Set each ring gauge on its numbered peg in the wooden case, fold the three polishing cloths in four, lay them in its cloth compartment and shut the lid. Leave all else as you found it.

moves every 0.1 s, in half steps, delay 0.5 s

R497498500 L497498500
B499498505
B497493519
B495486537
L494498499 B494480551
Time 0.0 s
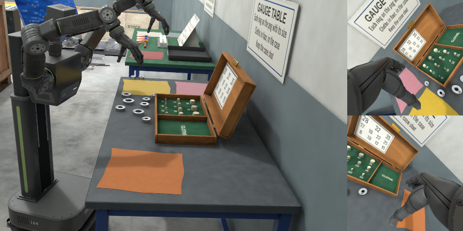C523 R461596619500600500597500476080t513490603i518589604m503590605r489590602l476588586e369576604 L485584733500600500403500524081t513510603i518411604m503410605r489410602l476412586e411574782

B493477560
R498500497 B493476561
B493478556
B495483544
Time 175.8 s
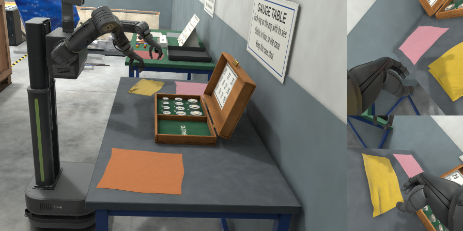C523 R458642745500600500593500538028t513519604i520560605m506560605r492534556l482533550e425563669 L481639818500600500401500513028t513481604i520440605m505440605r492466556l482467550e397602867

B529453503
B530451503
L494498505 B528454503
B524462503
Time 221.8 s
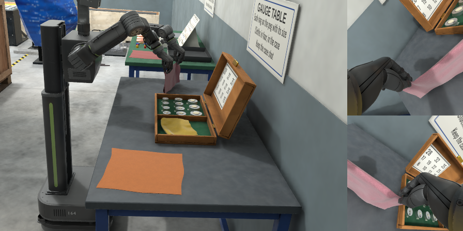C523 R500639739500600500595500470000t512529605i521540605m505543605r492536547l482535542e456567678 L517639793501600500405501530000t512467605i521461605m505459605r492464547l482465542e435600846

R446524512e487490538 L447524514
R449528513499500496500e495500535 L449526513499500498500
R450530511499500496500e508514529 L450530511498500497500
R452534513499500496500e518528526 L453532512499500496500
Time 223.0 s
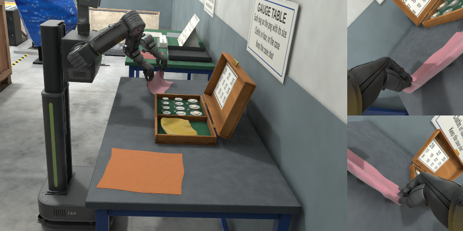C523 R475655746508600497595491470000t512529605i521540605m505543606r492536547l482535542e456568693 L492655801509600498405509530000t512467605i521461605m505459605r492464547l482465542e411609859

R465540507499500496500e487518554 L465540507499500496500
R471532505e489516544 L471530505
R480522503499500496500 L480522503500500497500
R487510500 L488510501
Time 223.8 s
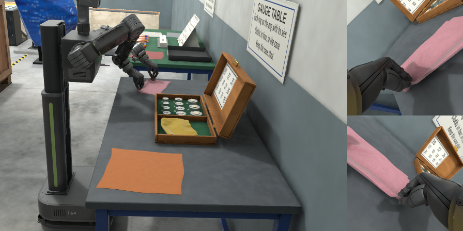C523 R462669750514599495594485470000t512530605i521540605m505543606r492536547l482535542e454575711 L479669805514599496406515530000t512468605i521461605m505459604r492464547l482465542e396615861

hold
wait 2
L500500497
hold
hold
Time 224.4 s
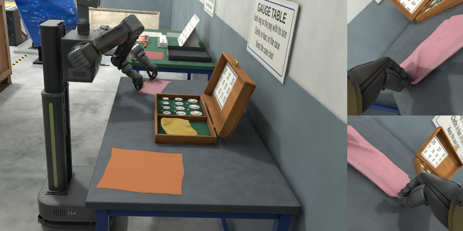C523 R461670750515599495594484470000t512530605i521540605m505543606r492536547l482535542e453576713 L479670805515599496406515530000t512468605i521461605m505459604r492464547l482465542e394615861

hold
Rt505533484 Lt505471485i494514493
Rt503524490i497494497m499492495r500500501l500500501 Lt503480491i497507497m499506496r500500501l500500501
Rt501505497i499507500m500506498r500499505l500499502 Lt501498498i501491502m500492500r500501503l500501502
R499500498t501491499i500514500m500515499l501497505 Lt501512500i500485501m500484501r500502507l501502505
Rt501487500i500517500m500516500r500499507l501498506 Lt501514500i499480500m501482501r500501504l501502506
Rt500486501i500515500m500512501 Lt500514501i499485499
R499498498t500494500i500508500m500505500r500499503 Lt500506500m500495500r500500502
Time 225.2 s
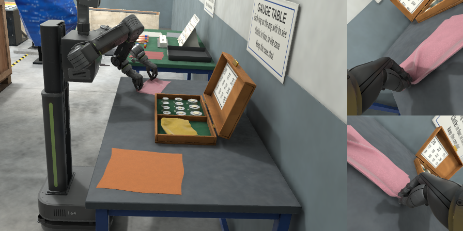C523 R461670750515599495594484470000t512530605i521540605m505543606r492536547l482535542e453576713 L479670805514599496406515530000t512468605i520461605m505459604r492464547l482465542e395615861

Rm500501500l500500501 Li500497500l500500501
Rl500500501 Lm500501500l500500501
Rm500499500 Lr500500502
hold
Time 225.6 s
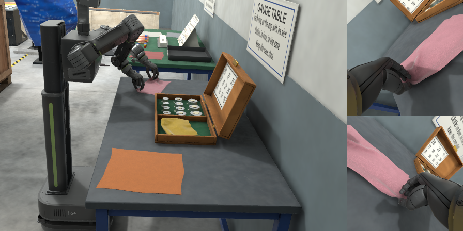C523 R462670750515599495594484470016t513525604i520552605m505556605r492534552l482532547e453576713 L479670805514599496406515530016t513475604i520449606m505445605r492466552l482467547e395615861

hold
R499490498 L499490498
R499478498 L497478500
R500456497e488468482 L498458501
R502442496500498500500e483458472 L501442504
R505440496500490503500e492462458 L508434517501498502500
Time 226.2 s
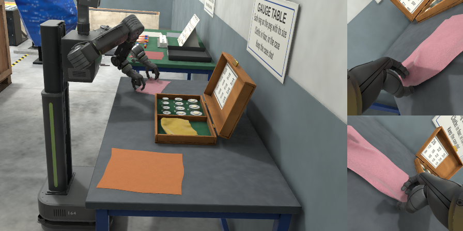C523 R462670750515599495594484470028t513519604i520560605m505560605r492534555l482533550e453576713 L479670805515599496406515530029t513481604i520440605m505440605r492466555l482467550e395615861

R509446495501482504500e507474444 L515436532501494504500
R513458494499472506500i500499500e518488435 L523442545501492507500
R515466493499464508500e526498426 L528448552501492507500
R518468494499460508500e526504420 L528450554502492506500
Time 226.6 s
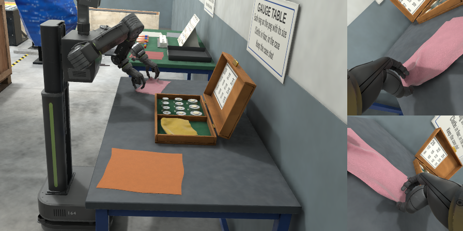C523 R462665750515599495594484470028t513519604i520560605m505560605r492534555l482533550e452571710 L479665805514599496406515530029t513481604i520440605m505440605r492466556l482467550e393614862

R518464494501460507500e513490423 L528452554502490506500
R519462492501460507500e502484425 L528452554503490508500
R519462492499460508500 L528452554502490509500
R521462494500460510500 L528450554503492508500
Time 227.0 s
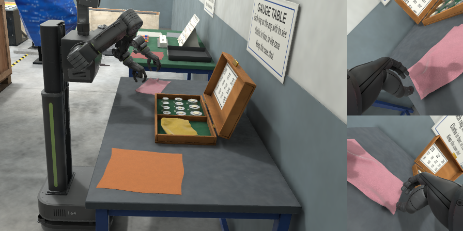C523 R463657750513599496597486479028t513519604i520560605m505560605r492534555l482533550e453568702 L481656810512599496405513527029t513481604i520440605m505440605r492466556l482467550e393614862

R521462494500460510500 L529452556503492508500
R521462494502460509500 L528452554502492506500
R519464492501464507500 L525456551502490506500
R513472494499470506500 L518464539
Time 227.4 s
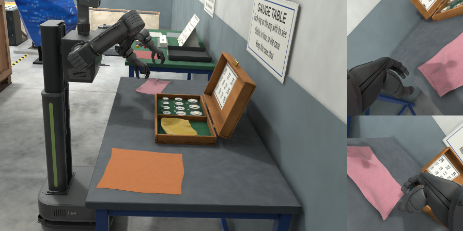C523 R467651749509600499600491503028t513519604i520559605m505560605r492534555l482533550e455566689 L487648820508600498403508522029t513481604i520440605m505440605r492466556l482467550e394612861

R509480495501480504500 L511474527502494503500
R503488498 L506484513
R500494497501496502500
R500498497500498500500
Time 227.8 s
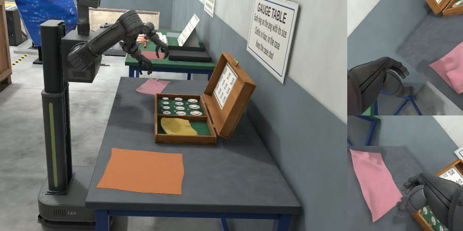C523 R471644749502600500595498530028t513519604i520559605m505560605r492534555l482533550e455566672 L492638832503600499401503516029t513481604i520440605m505440605r492466556l482467550e400610861

L499498498500500500500
hold
hold
B500499500
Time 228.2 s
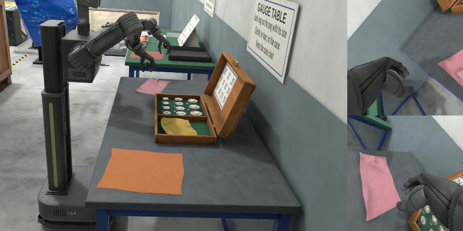C523 R472641748500600500591500541028t513519604i520559605m505560605r492534555l482533550e455566668 L495634836501600500401501513029t513481604i520440605m505440605r492466556l482467550e402609861

B500490500
B499475501
R497498490 B499461501
B498456501
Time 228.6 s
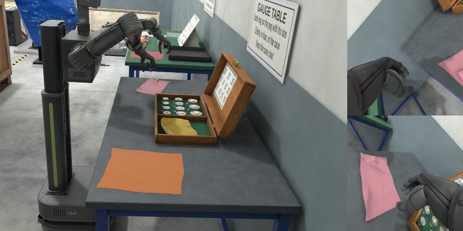C523 R473641748500600500591500542028t513519604i520559605m505560605r492534555l482533550e455567668 L495634837501600500401501513029t513481604i520440605m505440605r492466556l482467550e402609861

B498459501
B499471500
hold
hold
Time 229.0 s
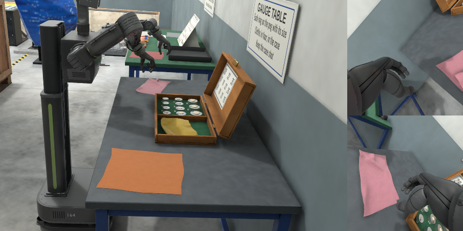C523 R473641742500600499591501542028t513519604i520559605m505560605r492534555l482533550e455567663 L495635831501600499401501513029t513481604i520440605m505440605r492466556l482467550e402609856

hold
hold
hold
hold
